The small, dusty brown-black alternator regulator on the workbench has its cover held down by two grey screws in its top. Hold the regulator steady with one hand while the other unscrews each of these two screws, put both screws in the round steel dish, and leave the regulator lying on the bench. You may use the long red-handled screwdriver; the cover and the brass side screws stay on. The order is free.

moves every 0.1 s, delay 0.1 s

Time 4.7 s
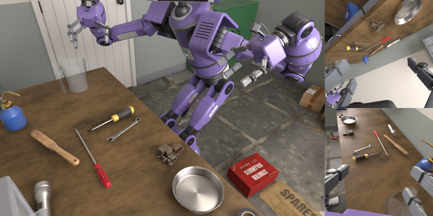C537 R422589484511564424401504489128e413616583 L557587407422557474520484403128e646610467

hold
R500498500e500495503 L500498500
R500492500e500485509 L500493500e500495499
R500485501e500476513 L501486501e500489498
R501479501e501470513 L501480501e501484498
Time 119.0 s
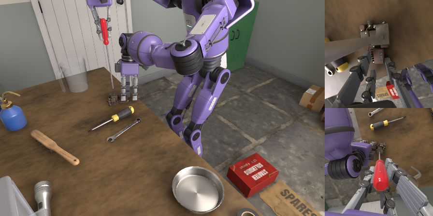C537 R443573473500600500402500481018e425514556 L461646469493597477472520594030e522577422

hold
hold
L500500500500500500511
hold
hold
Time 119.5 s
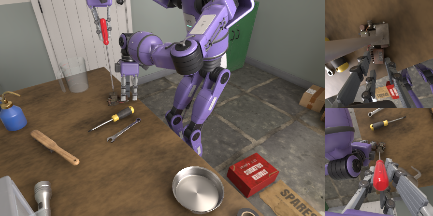C537 R443573473500600500402500481018e425514556 L461646469493597477472520594030e522577422

hold
hold
hold
hold
L501494502
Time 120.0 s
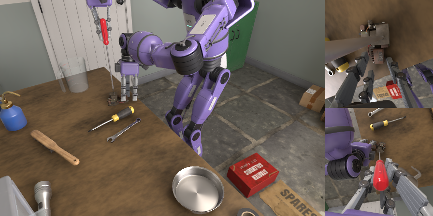C537 R443573473500600500402500481018e425514556 L461646469493597477472520594041e522577422

L502485503500500500495
L507478493508501502500
L515475479517502505489
L521476468524501508500
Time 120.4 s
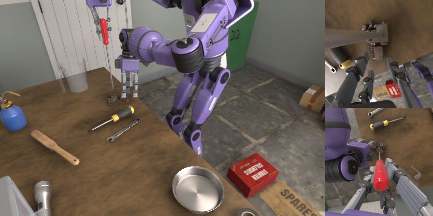C537 R442573473501600500402501481018e425514556 L462640469492598482472516595041e525574419

L521479464527498509500
L513485473522484506500
R499499501 L503492488514468499500
R498492502 L498497498510460494500
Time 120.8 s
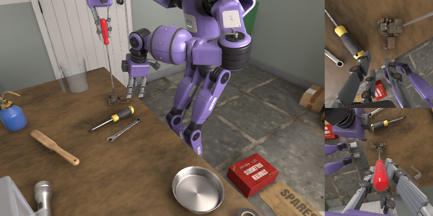C537 R443573473500600500402500481018e425514556 L470631456480597515464479591030e557565409

R498484503498501499500 L498498500509458493500
R499486512494507498500 L499498499509458493500
R499496523489513497500 L499498500509458493500
R497504531485516496500 L498498501509458493500
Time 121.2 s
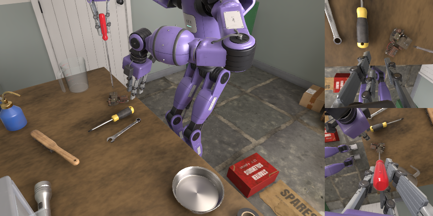C537 R442568475501600496401501486018e424512561 L469630455479596517416474547030e558567409

R495508532484517495500 L498499501509458492500
R496510530485517493500 L498499500509458492500
R497513528486516492500 L499498499508458493500
R497515527486515491500 L499498499508458493500
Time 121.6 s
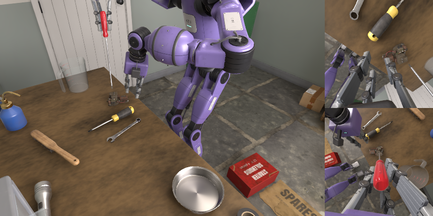C537 R441572489505596471401508510018e422516589 L468629455480596517403483482030e558569410

R497517528486515490500 L498498500509458493500e499501500
R496519527486515489500 L498499500509458493500
R497521525486515489500 L499498500509458493500
R498523522486514488500 L499498500509458493500
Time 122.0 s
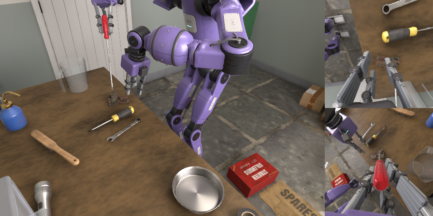C537 R439578500508587452407524528018e429522617 L468628455479596516428496431030e557570410

R498524521486513487500 L499498499509458493500
R498525520486512486500 L498498499509458493500
R498527518487511486500 L498498500509458493500
R498523513489509488500 L498499500507465494500
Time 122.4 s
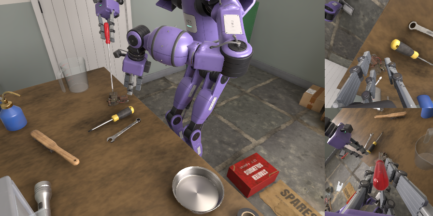C537 R438590511512570429424552538018e441525635 L467627455479596517493515401030e557573410

R498518509492507490500 L499500500505474495500
R498515507493506492500 L499499499505478496500
R499515507493505492500 L499499499505479496500
R499516507494504492500 L500499500504480497500
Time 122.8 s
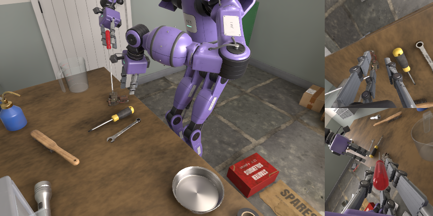C537 R438599515513557419439569538018e444526639 L467627455479596516538523411030e556575411

R499517506494504492500 L499499500504480497500
R499516504493504492500 L499499500504480496500
R499516504493504492500 L499499500504480496497
R500521505491505489500 L499499500506473496500
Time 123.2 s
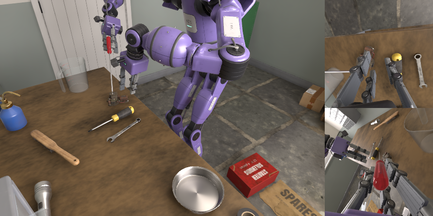C537 R437607518514547413451580535018e444530640 L466626455480597516566526429030e556576411

R500529505488506484500 L499498500508464494500
R498534504486506482500e491546498 L499498500509459493500e498502501
R497535502486505482500 L497498500508458493500
R499536500487504482500 L489499506505465492500
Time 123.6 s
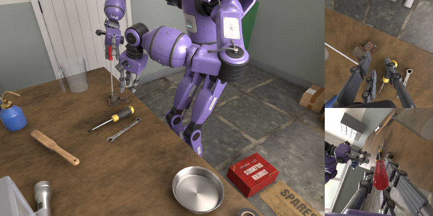C537 R437619520515527405473594522018e440545639 L466625454479596516593525474027e556577412

R500537498488503483500 L478500514501474490500
R500533498492502488500 L467500520496485489500
R500527499497501494500 L460501525492494488500
R500516500 L463507524492499490500
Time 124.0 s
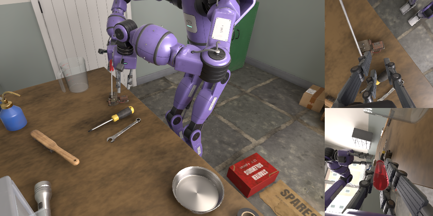C537 R436635520515506401497600506018e438567635 L457625460487599511598511515027e539580416

R501506501 L470516520494501492500
R501500500 L482522512496501495500
L494522504
L500516500
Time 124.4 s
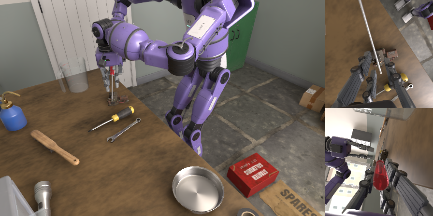C537 R436639520515506401499600506018e438571634 L444630468500600502599499515027e516580427

hold
L500501500500500501500
L500500500
L500500500500500500497
